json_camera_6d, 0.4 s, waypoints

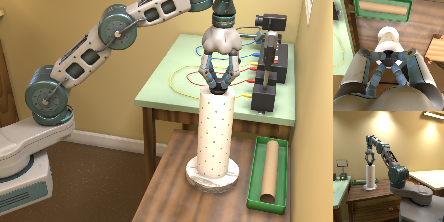R 147 -87 1107, 0 86 51, -82 29 -49, 27, tips 0 -23 156, 23 0 157, 0 23 157, -23 0 157. Base. Camera 1592, 0 -86 -51
{"arm": {"position": [0.147, -0.087, 1.107], "rotation": [0.571, 0.416, -0.708, -0.821, 0.290, -0.492], "gripper": 0.027, "thumb": [0.000, -0.023, 0.156], "index": [0.023, 0.000, 0.157], "middle": [0.000, 0.023, 0.157], "ring": [-0.023, 0.000, 0.157]}, "base": [0.000, 0.000, 0.000]}

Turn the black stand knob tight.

{"arm": {"position": [0.148, -0.087, 1.107], "rotation": [0.720, 0.347, -0.602, -0.694, 0.369, -0.618], "gripper": 0.036, "thumb": [0.000, -0.029, 0.156], "index": [0.029, 0.000, 0.157], "middle": [0.000, 0.028, 0.157], "ring": [-0.029, 0.000, 0.157]}, "base": [0.000, 0.000, 0.000]}
